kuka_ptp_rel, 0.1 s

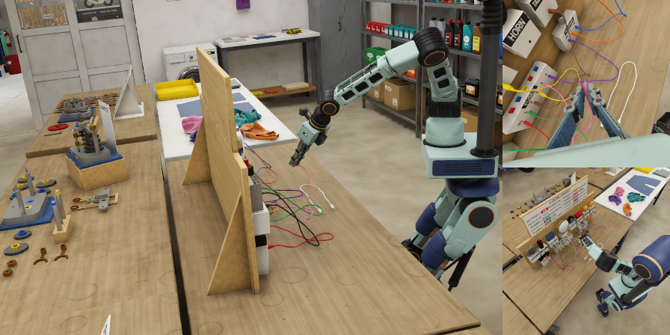R joints -78 46 -66 112 27 26 37, 560 132 197, 49 -30 -82, -52 -86 0, 10. Torso joints 359. Base. Camera 299 1942 855, 22 -91 -34, -98 -20 -10

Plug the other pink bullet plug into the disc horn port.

PTP_REL {A1 3.18, A2 -2.87, A3 2.91, A4 0.05, A5 -1.18, A6 -2.40, A7 -5.00}
GRIP(0.4)
